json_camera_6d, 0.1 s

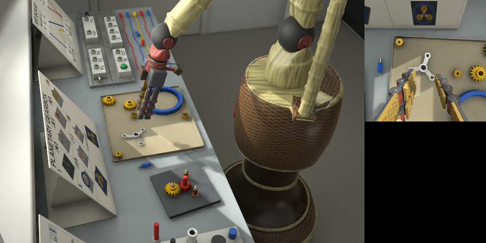R -134 -41 1469, -29 77 56, -35 -63 69, 38. Base. Camera 1085, 4 -74 -67
{"arm": {"position": [-0.134, -0.041, 1.469], "rotation": [-0.890, -0.001, -0.457, -0.353, -0.632, 0.689], "gripper": 0.038}, "base": [0.000, 0.000, 0.000]}

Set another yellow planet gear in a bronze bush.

{"arm": {"position": [-0.155, -0.076, 1.507], "rotation": [-0.905, -0.030, -0.424, -0.304, -0.652, 0.695], "gripper": 0.038}, "base": [0.000, 0.000, 0.000]}
